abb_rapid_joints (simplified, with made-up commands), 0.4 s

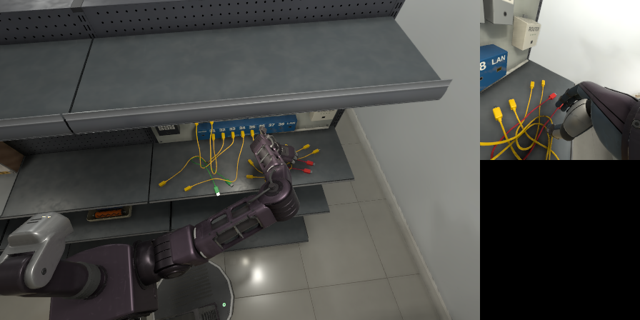R joints -6 108 -22 93 61 -68 129, 362 -621 1160, 22 -14 -96, -30 -95 7, 33, tips 13 16 104, 18 62 105, 3 63 105, -10 63 102, -23 64 92. Torso joints 839. Base. Camera -72 -304 2001, 48 -14 -87, -29 -96 -1
MoveAbsJ [-5.8,108.0,-21.5,93.0,61.1,-68.0,128.7], v10, fine, tool0;
g_MoveTo 33.3;
Set_thumb [12.6,16.5,104.3];
Set_index [17.7,62.1,105.3];
Set_middle [3.3,62.6,105.0];
Set_ring [-10.1,62.7,102.0];
Set_little [-23.3,64.2,91.5];
Set_torso [838.7];
Set_base [0.0,0.0,0.0];

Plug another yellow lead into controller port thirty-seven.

MoveAbsJ [-5.6,108.3,-21.6,93.7,61.1,-68.4,129.2], v20, fine, tool0;
g_MoveTo 33.5;
Set_thumb [12.7,16.3,104.3];
Set_middle [3.3,62.8,104.9];
Set_little [-23.2,64.4,91.5];
Set_base [-0.4,-2.0,0.0];
